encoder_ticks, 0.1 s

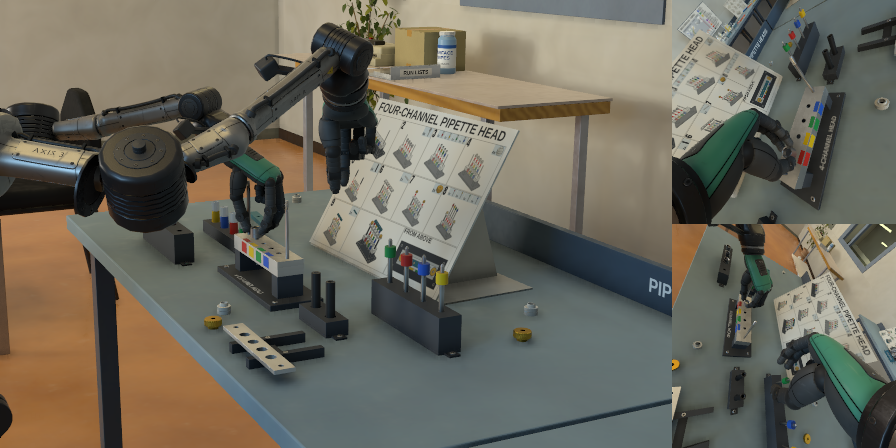R joints 83 41 -49 72 90 -85 -35, 612 -210 220, 1 1 -100, 49 87 1, 33, tips 15 23 124, 24 71 125, 6 71 125, -10 40 66, -22 39 60. L joints 71 33 -59 89 64 -67 4, 592 56 93, 0 0 -100, -72 69 0, 14, tips 15 -30 124, 24 -59 125, 6 -59 126, -10 -41 61, -21 -41 55. Torso joints 230. Base. Camera -50 -1624 548, 41 88 -24, 91 -42 0
2993,2516,1494,2869,3074,1085,1652,33,15,23,124,24,71,125,6,71,125,-10,40,66,-22,39,60,2855,2418,1375,3061,2774,1285,2091,14,15,-30,124,24,-59,125,6,-59,126,-10,-41,61,-21,-41,55,230,0,0,2048

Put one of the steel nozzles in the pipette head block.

2992,2515,1493,2867,3074,1086,1651,33,14,23,124,24,70,126,6,71,125,-11,40,66,-21,39,59,2852,2421,1368,3061,2773,1296,2092,0,14,-35,123,23,-58,125,6,-55,124,-10,-41,61,-21,-41,55,231,0,0,2048
